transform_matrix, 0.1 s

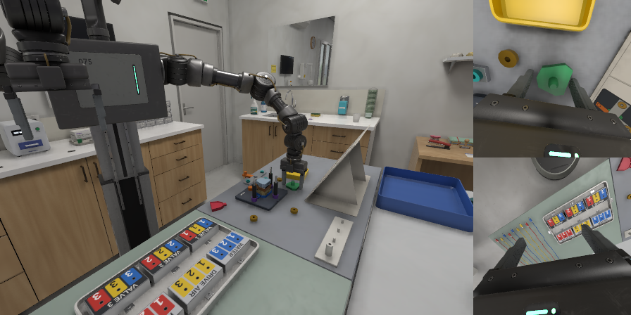R 460 -140 387, 0 0 -100, 0 100 0, 110. L 431 615 8, 0 0 -100, 96 28 0, 72. Camera 1003 -117 465, -76 55 -33, 60 80 -3
right matrix: -1.000 -0.001 0.000 0.460 -0.001 1.000 0.000 -0.140 0.000 0.000 -1.000 0.387; gripper: 0.110
left matrix: -0.284 0.959 -0.001 0.431 0.959 0.284 0.001 0.615 0.001 0.000 -1.000 0.008; gripper: 0.072

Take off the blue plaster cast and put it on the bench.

right matrix: -1.000 -0.001 0.000 0.459 -0.001 1.000 0.000 -0.140 0.000 0.000 -1.000 0.387
left matrix: -0.284 0.959 -0.001 0.431 0.959 0.284 0.001 0.615 0.001 0.000 -1.000 0.010
